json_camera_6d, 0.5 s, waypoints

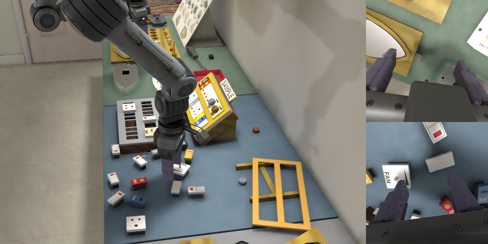R -30 125 1148, -1 84 54, -28 52 -81, 62. L -175 -380 1776, 6 75 66, 35 60 -71, 94. Base. Camera 789, 0 -84 -54
{"right": {"position": [-0.030, 0.125, 1.148], "rotation": [0.961, 0.155, -0.230, -0.277, 0.515, -0.811], "gripper": 0.062}, "left": {"position": [-0.175, -0.380, 1.776], "rotation": [0.933, -0.280, 0.225, 0.353, 0.604, -0.715], "gripper": 0.094}, "base": [0.000, 0.000, 0.000]}

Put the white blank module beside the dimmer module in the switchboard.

{"right": {"position": [-0.019, 0.147, 1.125], "rotation": [0.990, 0.076, -0.120, -0.142, 0.534, -0.834], "gripper": 0.062}, "left": {"position": [-0.175, -0.380, 1.777], "rotation": [0.933, -0.279, 0.225, 0.353, 0.604, -0.714], "gripper": 0.094}, "base": [0.000, 0.000, 0.000]}
